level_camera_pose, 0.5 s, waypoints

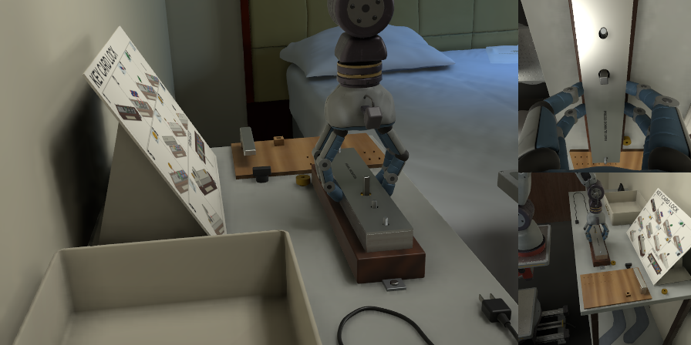R 125 345 833, 0 100 1, -100 0 -10, 51, tips 19 -33 146, 18 34 146, -18 34 146, -18 -34 146. Camera 1205, -2 36 93, 100 5 0
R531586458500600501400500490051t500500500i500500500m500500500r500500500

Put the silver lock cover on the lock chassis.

R531586458501600501400501490054t500499500i500501500m500501500r500499500
